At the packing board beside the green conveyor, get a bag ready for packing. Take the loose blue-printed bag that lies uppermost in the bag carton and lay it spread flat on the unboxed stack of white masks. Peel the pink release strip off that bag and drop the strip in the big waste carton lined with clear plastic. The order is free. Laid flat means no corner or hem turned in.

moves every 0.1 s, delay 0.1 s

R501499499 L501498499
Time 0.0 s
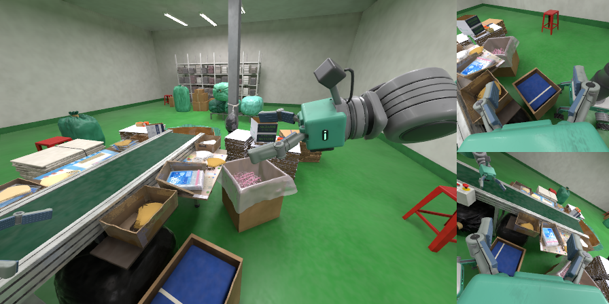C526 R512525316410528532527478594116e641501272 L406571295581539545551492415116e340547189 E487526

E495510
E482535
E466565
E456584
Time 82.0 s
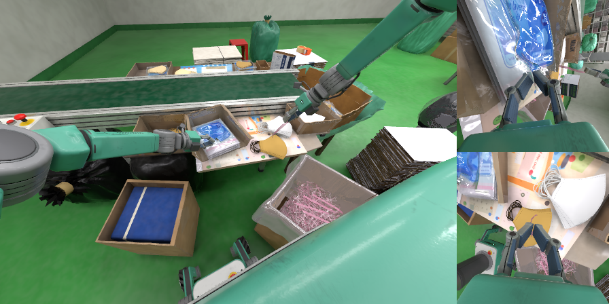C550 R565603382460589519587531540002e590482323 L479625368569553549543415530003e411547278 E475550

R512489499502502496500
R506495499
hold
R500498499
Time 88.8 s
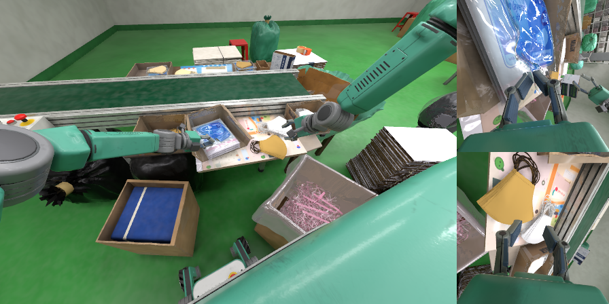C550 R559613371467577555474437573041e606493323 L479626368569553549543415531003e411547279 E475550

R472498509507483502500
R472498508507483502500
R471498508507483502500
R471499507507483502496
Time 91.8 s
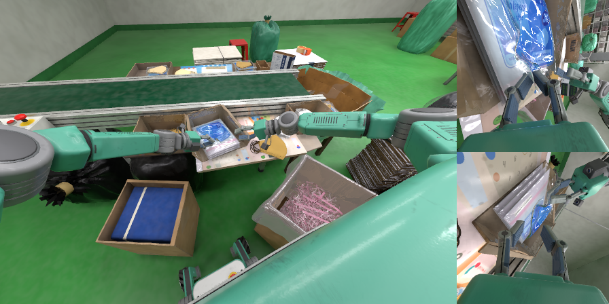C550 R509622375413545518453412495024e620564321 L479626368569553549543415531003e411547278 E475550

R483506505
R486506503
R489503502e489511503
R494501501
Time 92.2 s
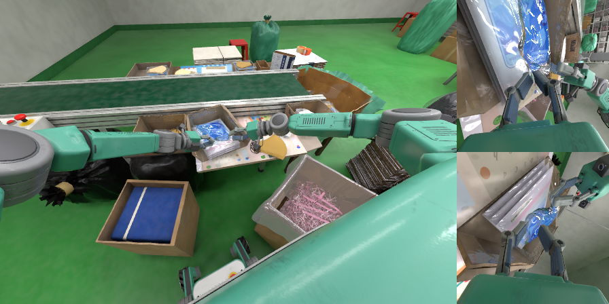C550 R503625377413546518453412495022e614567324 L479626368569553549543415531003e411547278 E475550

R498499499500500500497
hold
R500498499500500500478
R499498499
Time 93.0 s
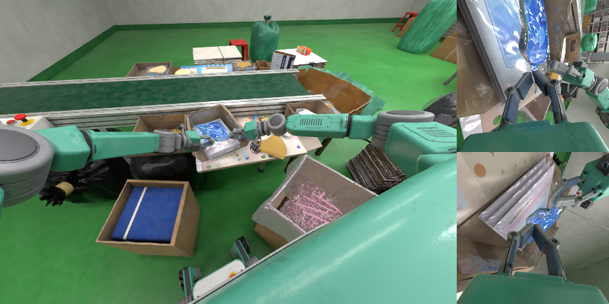C550 R502626377413546517453412496000e614568324 L479626368569553549543415531003e411547278 E475550

R503494498500500500507
R507490497500500500513
R511485496 L500494498
R513483496501500500529 L499490498
R514482496 L499486499
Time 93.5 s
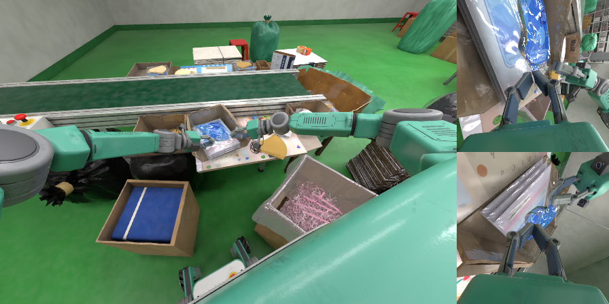C550 R505622376413546518453412496021e619564322 L479625368569553549543415530003e410545278 E475550

R514482496500500500523 L499485499
R511484496 L500485499
R508488496 L500488498
R504493497 L500492498
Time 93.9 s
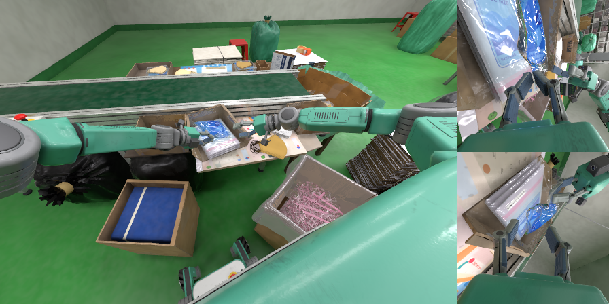C550 R511615375413546518453412495052e623559320 L479619368569553549543415530003e409541279 E475550

hold
R499498499
L499499499
hold
hold
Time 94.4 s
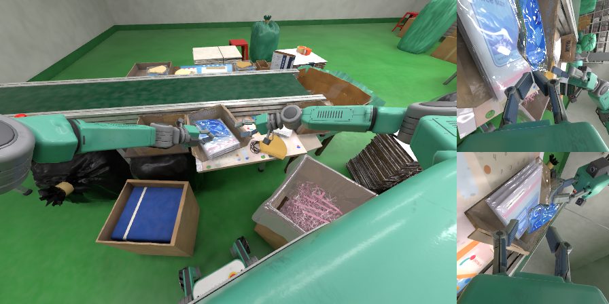C550 R512615375413546518453412495052e624559320 L479618368569553549543415531003e409540279 E475550

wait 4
R497500501
R493503504
R489506507
R486508509
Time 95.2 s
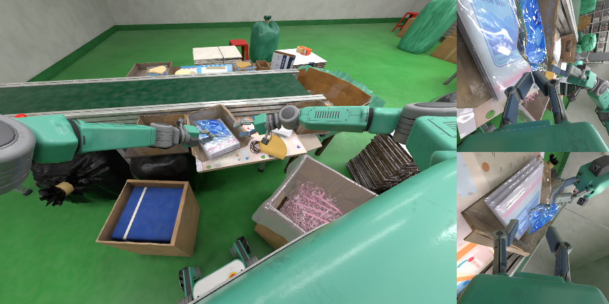C550 R509617377413546518453412495052e621561321 L479618368569553549543415531003e409540279 E475550

R484508508
R483508506
R484507504
R485505503
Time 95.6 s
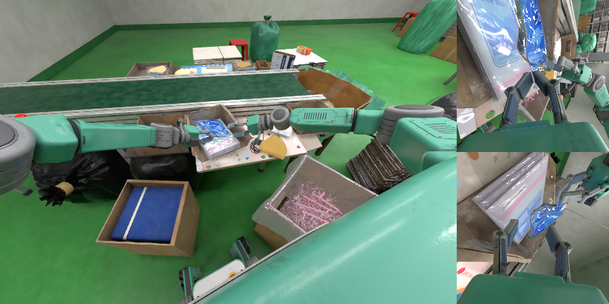C550 R502621380413546517453412495052e614565325 L479618368569553549543415531003e409540279 E475550

R487503502
R490502501
R494501499
hold
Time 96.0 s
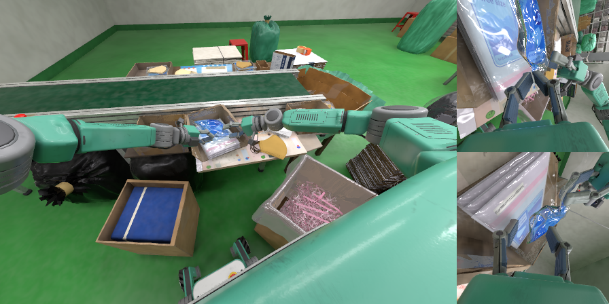C550 R498623381413546518453412495052e610567327 L479618368569553549543415531003e409540279 E475550

hold
R500498499
R500498499500500500460
R500498499500500500460
R500498498500500500460
hold
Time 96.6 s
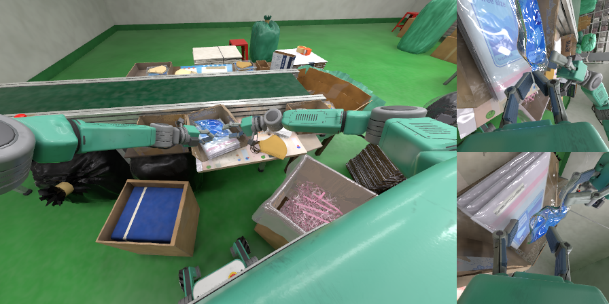C550 R498623381413546518453412496045e610567327 L479618368569553549543415531003e409540279 E475550

R499498499500500500466
hold
hold
hold
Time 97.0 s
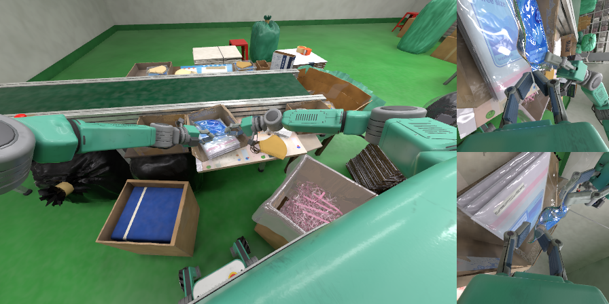C550 R498623381413546518453412496009e610567327 L479618368569553549543415531003e409540279 E475550

hold
hold
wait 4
R504497500
R508495502
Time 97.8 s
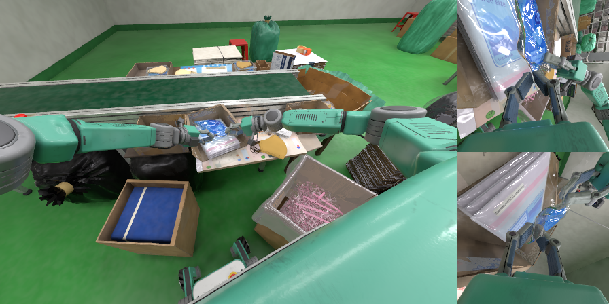C550 R499623382413546518453412496003e611567326 L479618368569553549543415531003e410540279 E475550

R511494503
R513493505e506503495
R514493506
R516493506
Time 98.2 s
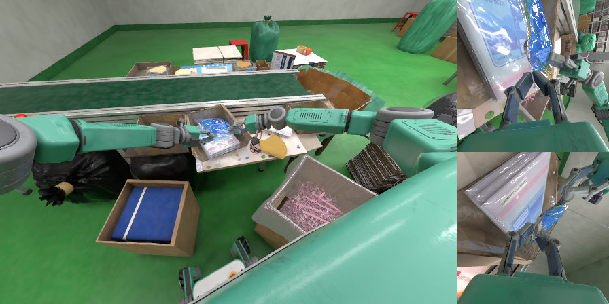C550 R503621383412545517453412496003e613567325 L480618368570553549543415530003e410541279 E475550

R517493507
R518493508
R518494509
R518495509
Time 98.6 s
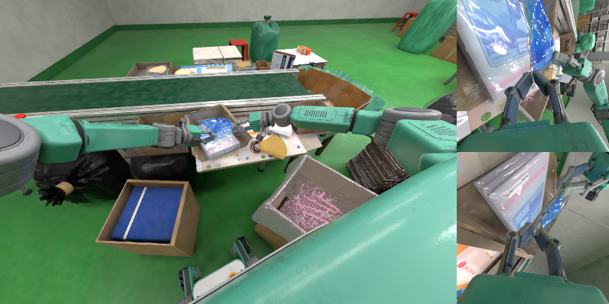C550 R507619385412545516454411496003e616566324 L482618368570552549543415530003e411541279 E475550

R515496508
hold
hold
hold
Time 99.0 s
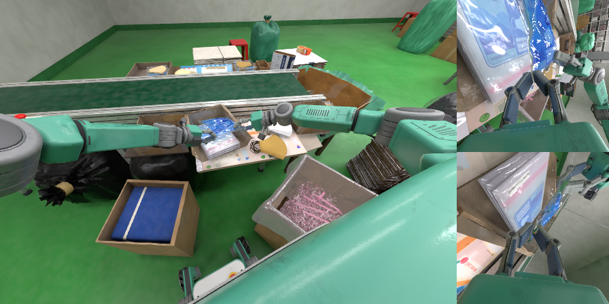C550 R508618385412545515454411496003e616566323 L482618368570552549542415530003e411541279 E475550

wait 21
R508498505
R505498503
R501497500
R498497498
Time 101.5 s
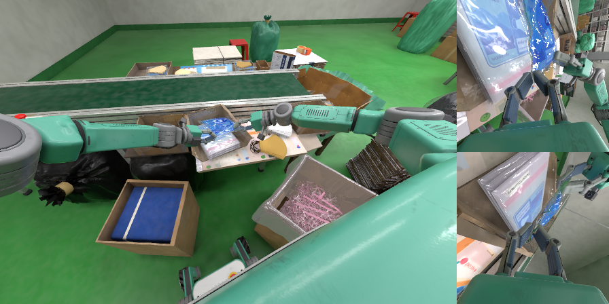C550 R507619384412545516454411496003e616565324 L481618368570552549543415530003e410541279 E475550

R497497498
R497498498 L494498497500499501533
R499498498
hold
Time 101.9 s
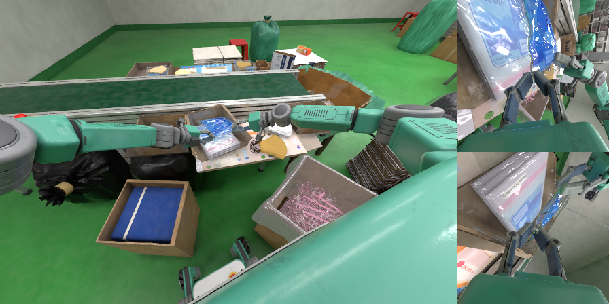C550 R505618383413545517453412496003e615564324 L480618368569553549543415530003e409540279 E475550

hold
hold
hold
hold
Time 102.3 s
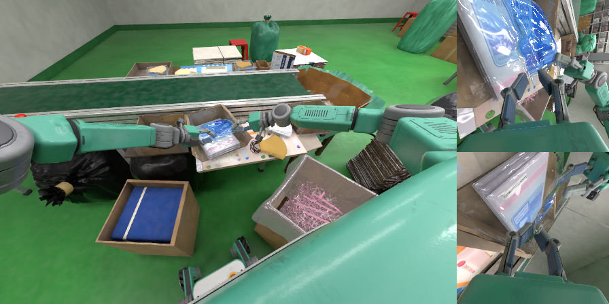C550 R506618383413546518453412496003e616564324 L479618368569553549543415531036e409540278 E475550

R499498499
hold
hold
hold
